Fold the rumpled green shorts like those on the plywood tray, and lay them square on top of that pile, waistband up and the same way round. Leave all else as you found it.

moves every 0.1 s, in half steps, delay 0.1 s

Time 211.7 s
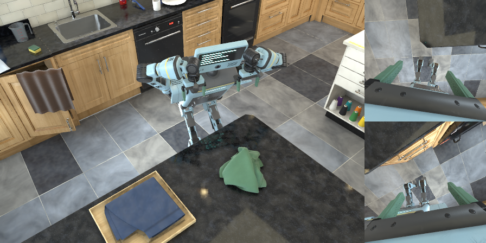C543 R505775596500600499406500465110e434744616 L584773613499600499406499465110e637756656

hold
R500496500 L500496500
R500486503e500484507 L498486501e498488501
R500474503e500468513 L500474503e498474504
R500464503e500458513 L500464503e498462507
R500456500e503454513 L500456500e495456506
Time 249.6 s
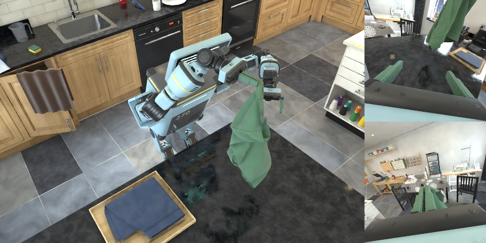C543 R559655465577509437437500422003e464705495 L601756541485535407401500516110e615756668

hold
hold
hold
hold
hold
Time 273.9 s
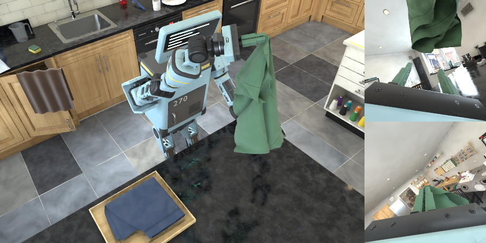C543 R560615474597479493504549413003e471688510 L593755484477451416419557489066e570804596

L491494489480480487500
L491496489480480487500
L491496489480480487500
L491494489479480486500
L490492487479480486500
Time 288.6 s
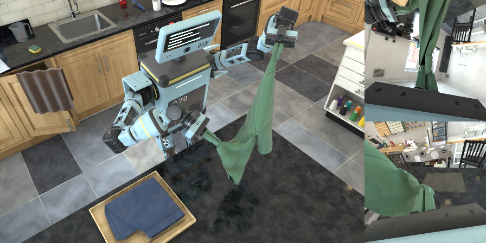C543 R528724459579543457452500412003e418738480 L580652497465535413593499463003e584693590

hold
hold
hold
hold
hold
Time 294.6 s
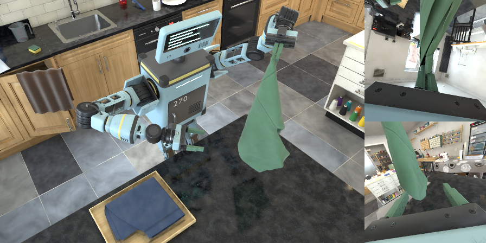C543 R514737475599515493493500400088e386716498 L580652497465535413593499463003e584693590

hold
hold
hold
hold
hold
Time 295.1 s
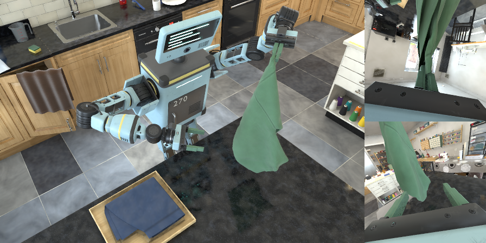C543 R514737475599515493493500400088e386716498 L580652497465535413593499463003e584693590

hold
hold
hold
hold
hold
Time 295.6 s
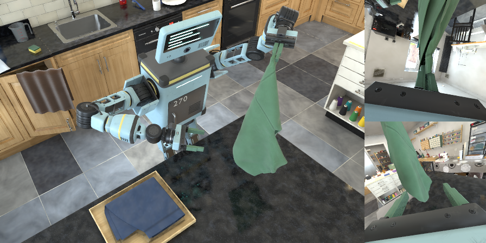C543 R514737475599515493493500400088e386716498 L580652497465535413593499463003e584693590

hold
hold
hold
hold
hold
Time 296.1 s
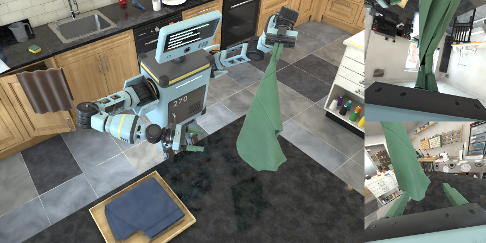C543 R514737475599515493493500400088e386716498 L580652497465535413593499463003e584693590

hold
hold
hold
hold
hold
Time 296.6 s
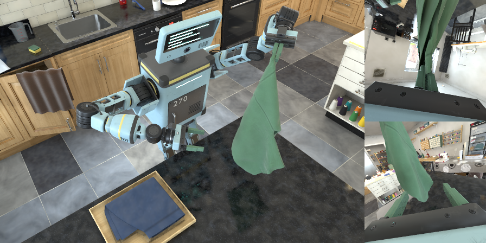C543 R514737475599515493493500400088e386716498 L580652497465535413593499463003e584693590

hold
hold
hold
hold
hold
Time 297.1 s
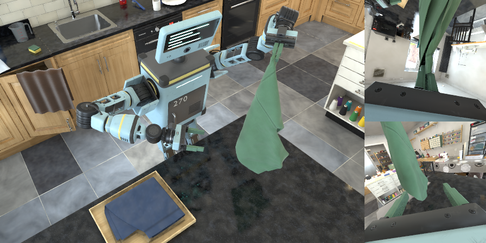C543 R514737475599515493493500400088e386716498 L580652497465535413593499463003e584693590

hold
hold
hold
hold
hold
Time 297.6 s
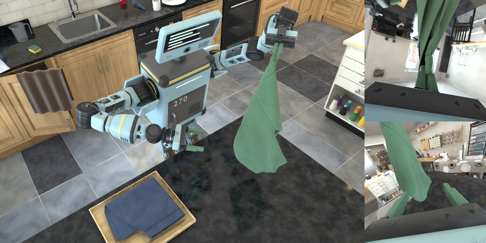C543 R514737475599515493493500400088e386716498 L580652497465535413593499463003e584693590

hold
hold
hold
hold
hold
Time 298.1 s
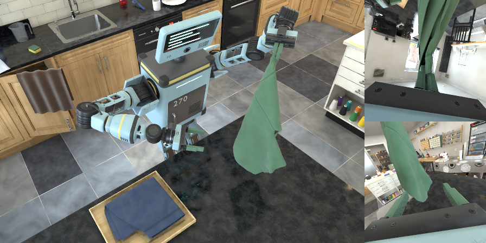C543 R514737475599515493493500400088e386716498 L580652497465535413593499463003e584693590

hold
hold
hold
hold
hold
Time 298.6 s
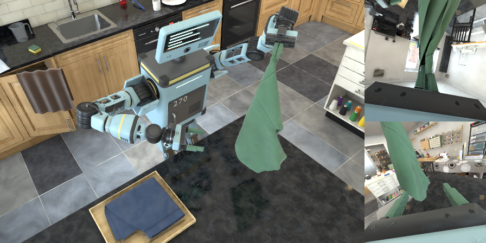C543 R514737475599515493493500400088e386716498 L580652497465535413593499463003e584693590

hold
hold
hold
hold
hold
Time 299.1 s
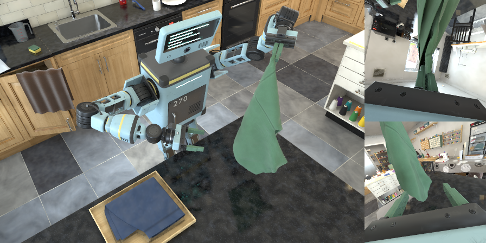C543 R514737475599515493493500400088e386716498 L580652497465535413593499463003e584693590

hold
hold
hold
hold
hold
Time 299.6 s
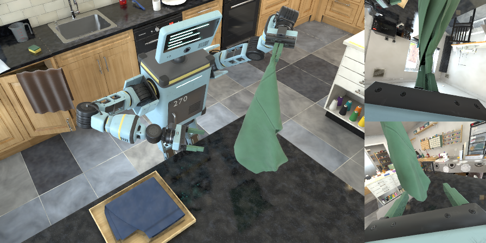C543 R514737475599515493493500400088e386716498 L580652497465535413593499463003e584693590

hold
hold
hold
hold
hold
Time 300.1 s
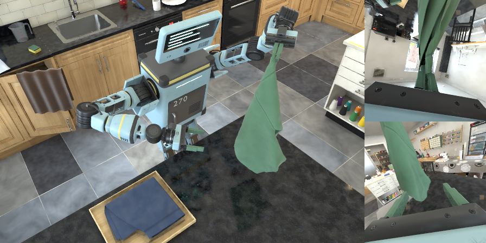C543 R514737475599515493493500400088e386716498 L580652497465535413593499463003e584693590

hold
hold
hold
hold
hold
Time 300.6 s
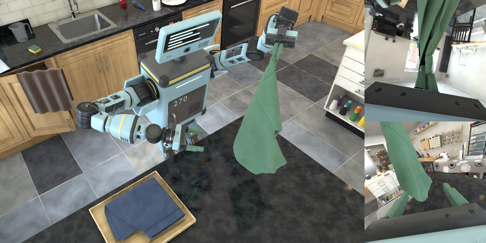C543 R514737475599515493493500400088e386716498 L580652497465535413593499463003e584693590

hold
hold
hold
hold
hold
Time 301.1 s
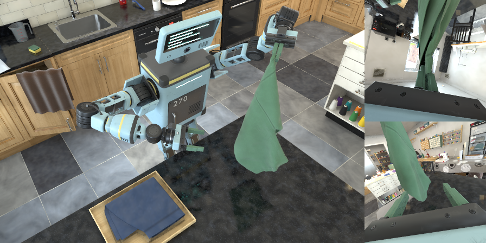C543 R514737475599515493493500400088e386716498 L580652497465535413593499463003e584693590

hold
hold
hold
hold
hold
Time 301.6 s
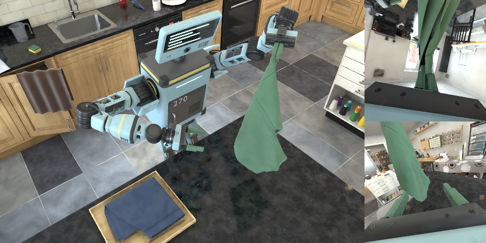C543 R514737475599515493493500400088e386716498 L580652497465535413593499463003e584693590

hold
hold
hold
hold
hold
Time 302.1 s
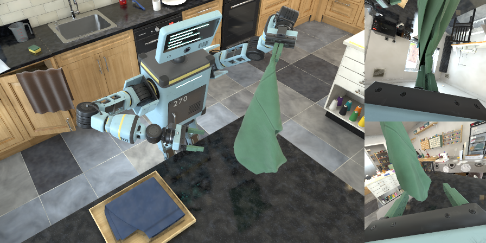C543 R514737475599515493493500400088e386716498 L580652497465535413593499463003e584693590

hold
hold
hold
hold
hold
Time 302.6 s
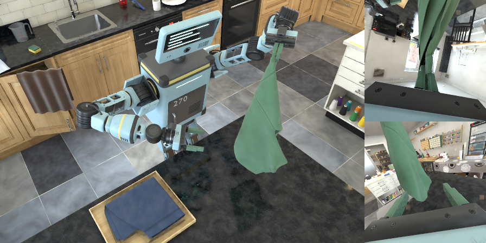C543 R514737475599515493493500400088e386716498 L580652497465535413593499463003e584693590

hold
hold
hold
hold
hold
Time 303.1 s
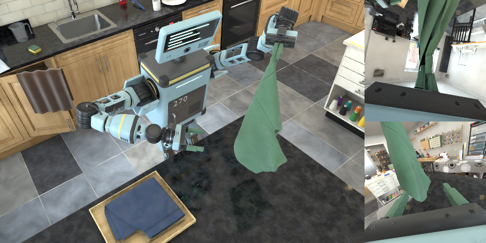C543 R514737475599515493493500400088e386716498 L580652497465535413593499463003e584693590

hold
hold
hold
hold
hold
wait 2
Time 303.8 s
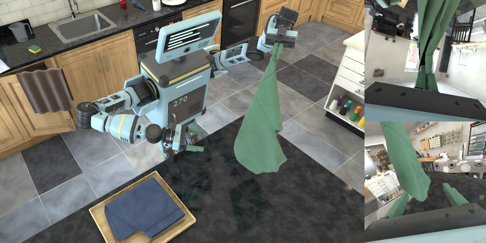C543 R514737475599515493493500400088e386716498 L580652497465535413593499463003e584693590

hold
hold
hold
hold
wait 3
L500500500498496501500
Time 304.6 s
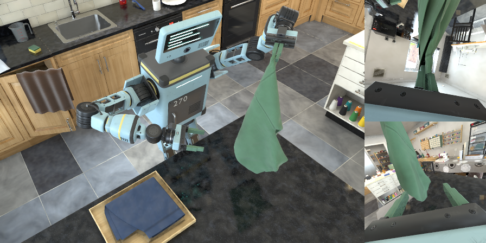C543 R514737475599515493493500400088e386716498 L580652497465535413593499463003e584693590

L503500500497492500500
L507502500499486498500
L509502498499482498500
L507500500497480500500
L510502500497478500500
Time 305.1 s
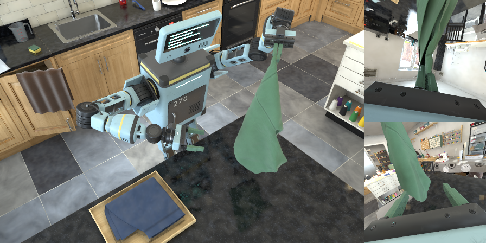C543 R514737475599515493493500400088e386716498 L581652496477534409597498475003e588696592

L510502500497478500500
L510502500497478500500
L509502498497478500500
L509502498496476498500
L510500500496476498500
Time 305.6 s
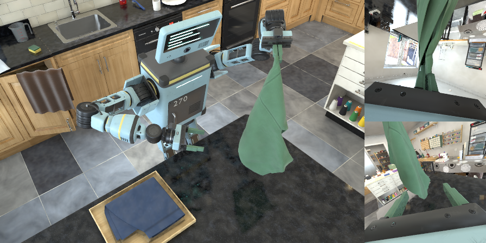C543 R514737475599515493493500400088e386716498 L584653496497532405600497496003e591697595

L510500503497478500500
L510502503497478500500
L508502501497476500500
L510502500497476500500
L508502501499478498500
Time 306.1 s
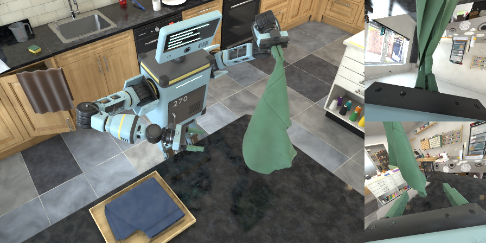C543 R514737475599515493493500400088e386716498 L586653496516530406599497516003e592696596

L510502503499478498500
L510502503497478500500
L510502503496476498500
L508502501496476498500
L508500501497478500500
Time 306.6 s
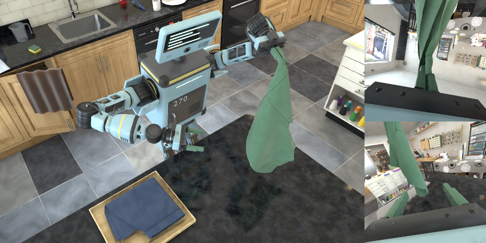C543 R514737475599515493493500400088e386716498 L589654497536528411593496536003e591694596

L510502503499478498500
L510502503499478498500
L510502503497476500500
L510502503497476500500
L508502504496478498500
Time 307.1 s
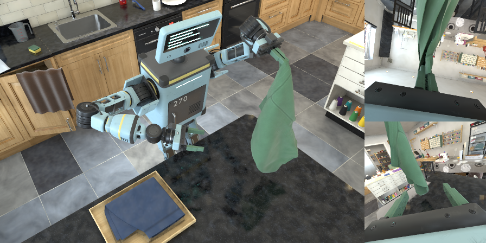C543 R514737475599515493493500400088e386716498 L592655497555526421582497557003e586691594

L508502504498478497500
L508500504499476498500
L508500504497476500500
L508502504496478498500
L508504504496478498500
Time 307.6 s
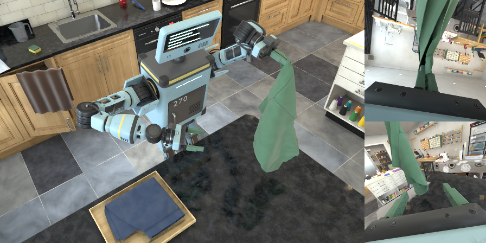C543 R514737475599515493493500400088e386716498 L594656498570524432570497571003e582689592

L508502504497476500500
L506500505499476498500
L506500505499478498500
L506502505497478500500
L509502505496476498500
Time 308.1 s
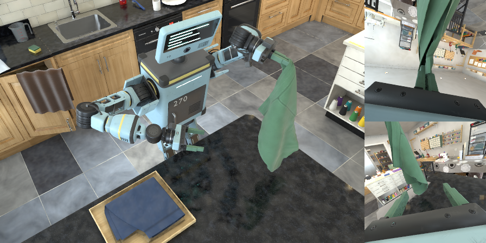C543 R514737475599515493493500400088e386716498 L596656499582523448554498584003e576688588

L506504505498476497500
L506502505499478498500e466488488
L505502506499480498500
L505500506497480500500
L504504502497484500500
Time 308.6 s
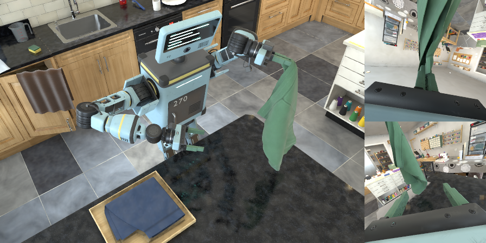C543 R514737476599515493493500400088e386716498 L598657501592521467534500594003e566686583

L504500502499488498500
hold
hold
hold
hold
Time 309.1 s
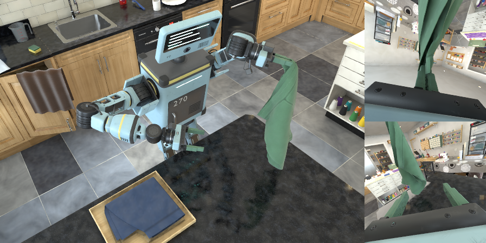C543 R514737475599515493493500400088e386716498 L599658501594520472529500596003e564686581

hold
hold
hold
hold
hold
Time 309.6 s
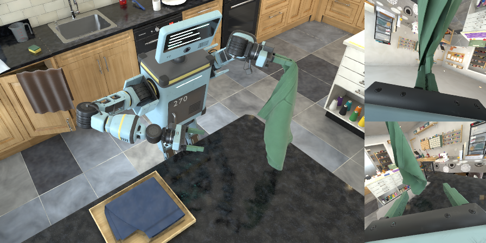C543 R514737475599515493493500400088e386716498 L599658501594520472529500596003e564686581

hold
hold
hold
hold
hold
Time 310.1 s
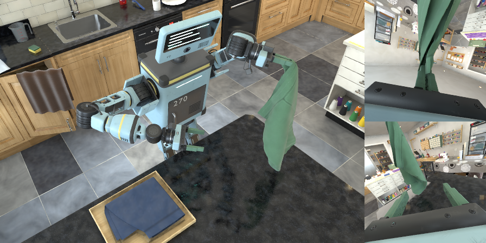C543 R514737475599515493493500400088e386716498 L599658501594520472529500596003e564686581

hold
hold
hold
hold
hold
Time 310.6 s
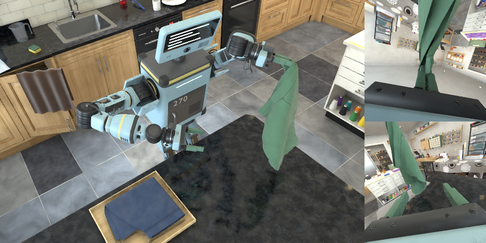C543 R514737475599515493493500400088e386716498 L599658501594520472529500596003e564686581

hold
hold
hold
hold
hold
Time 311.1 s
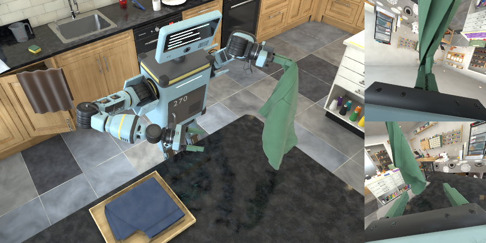C543 R514737475599515493493500400088e386716498 L599658501594520472529500596003e564686581

hold
hold
hold
hold
hold
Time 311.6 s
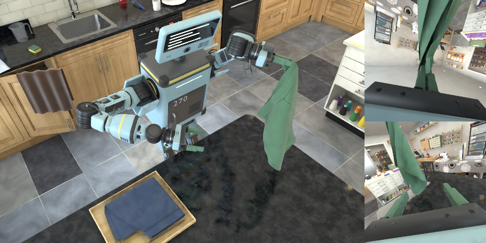C543 R514737475599515493493500400088e386716498 L599658501594520472529500596003e564686581

hold
hold
hold
hold
hold
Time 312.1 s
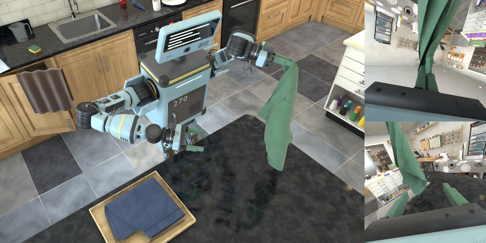C543 R514737475599515493493500400088e386716498 L599658501594520472529500596003e564686581

hold
hold
hold
hold
R502500503502498499500
R506498511506496498500
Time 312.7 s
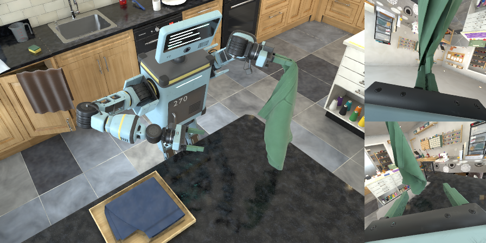C543 R514737476599514494494501400088e386717498 L599658501594520472529500596003e564686581

R509496518512494499500
R514492525516492498500
R519490531522490496500
R523488540526488495500e520486490
R525484546529486495500e524480492
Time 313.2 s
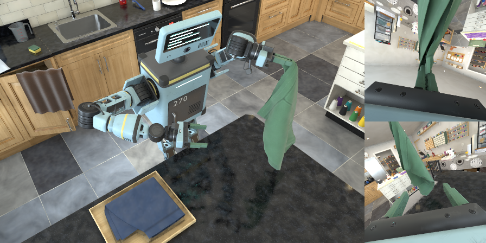C543 R517735482599512502501515401088e388715497 L599658501594520472529500596003e564686581

R526478550535484496500
R530474555541482494500
R532470558545480493500e535484486
R532468561549480492500e540482487
R533460563552480493500e547484486
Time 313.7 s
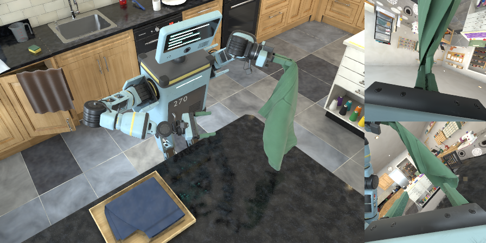C543 R526727498597500523520553418088e399710493 L599658501594520472529500596003e564687581

R535456562557478492500e549484485
R535454559559478492500e551488484 L500502500
R536450553564480491500e555494483
R535448549567480492500e556494484
R536450540569482492500e561500484
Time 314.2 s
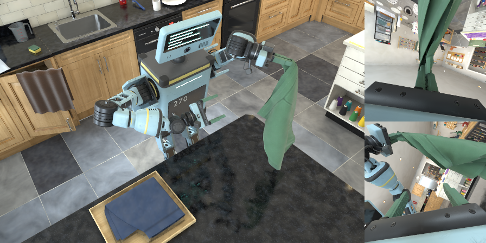C543 R535716512591478535536584458088e410707490 L599658501594520472529500596003e564686581

R537450532571484493500e563500487
R537460522572484495500e566504487
R538464513574486494500e567506489
R538470503574490494500e565510490
R539480498573492497500e565512493
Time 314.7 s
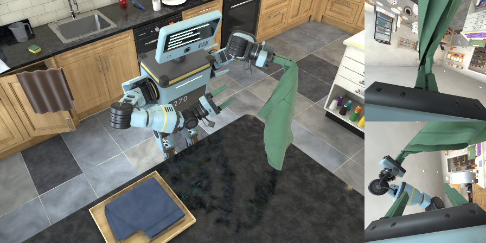C543 R546703518584449522543585531088e430707486 L598657501594520472529500596003e564686581

R540494492573494499500e565518493
R540502489571498501500e565520496
R539516488570500502500e564522498
R534524489566502504500e560520502
R533534490562502505500e555522503
